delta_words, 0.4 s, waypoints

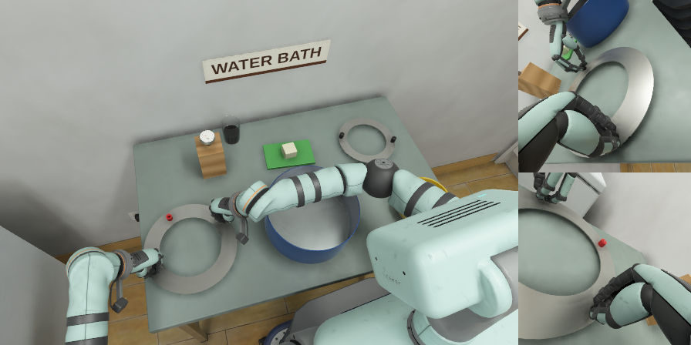R -86 842 364, 0 100 0, -89 0 46, 6, tips 13 30 105, 18 48 106, 3 49 106. L -252 842 225, -5 100 -7, -69 -9 -72, 8, tips 13 -28 105, 18 -48 106, 3 -48 105. Base. Camera 870, 1 85 52, 100 -1 0

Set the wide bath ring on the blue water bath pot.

R right 1 up 2 tipaway 0 close 6t500508497i500495498m500497498 L right 0 close 8t501490498i499508497m500502499 B500499500
